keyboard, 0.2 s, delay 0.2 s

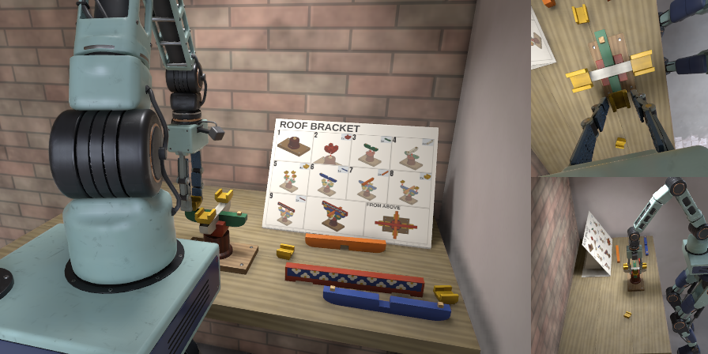R -175 368 858, -1 100 -2, -25 -2 -97, 51. Base. Camera 524, 0 35 94, 100 0 0

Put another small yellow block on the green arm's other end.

> d5 r24 e1
